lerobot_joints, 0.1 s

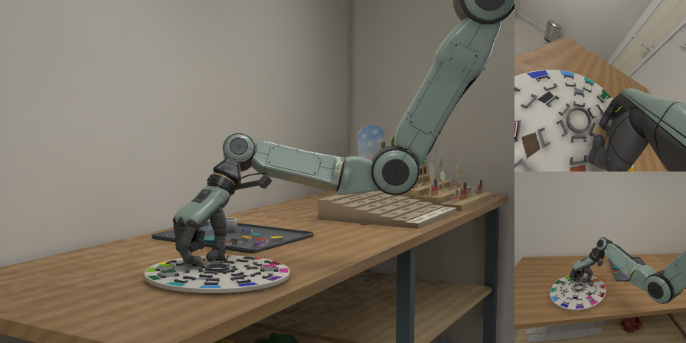R joints -29 21 82 27 -78 -48, 546 377 19, 0 0 -100, 22 98 0, 9, tips 23 36 129, 24 76 131, 8 52 82, -13 51 73. Torso joints 681. Base. Camera -444 1566 364, 58 -81 -10, -82 -58 0
{"j1.pos": -28.9, "j2.pos": 21.3, "j3.pos": 81.5, "j4.pos": 27.5, "j5.pos": -77.8, "j6.pos": -48.2, "grip.pos": 8, "thumb_x.pos": 22.6, "thumb_y.pos": 36.0, "thumb_z.pos": 129.0, "index_x.pos": 23.8, "index_y.pos": 75.6, "index_z.pos": 131.1, "middle_x.pos": 8.4, "middle_y.pos": 52.1, "middle_z.pos": 81.8, "ring_x.pos": -13.5, "ring_y.pos": 50.7, "ring_z.pos": 72.5, "t1.pos": 680.6, "forward.pos": 0.0, "left.pos": 0.0, "turn_left.pos": 0.0}

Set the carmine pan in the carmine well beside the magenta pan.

{"j1.pos": -28.3, "j2.pos": 21.4, "j3.pos": 83.0, "j4.pos": 27.4, "j5.pos": -79.2, "j6.pos": -47.5, "grip.pos": 7, "thumb_x.pos": 22.5, "thumb_y.pos": 36.2, "thumb_z.pos": 129.2, "index_x.pos": 23.9, "index_y.pos": 75.0, "index_z.pos": 131.1, "middle_x.pos": 8.4, "middle_y.pos": 52.7, "middle_z.pos": 88.1, "ring_x.pos": -13.5, "ring_y.pos": 49.2, "ring_z.pos": 77.9, "t1.pos": 680.6, "forward.pos": 0.0, "left.pos": 0.0, "turn_left.pos": 0.0}
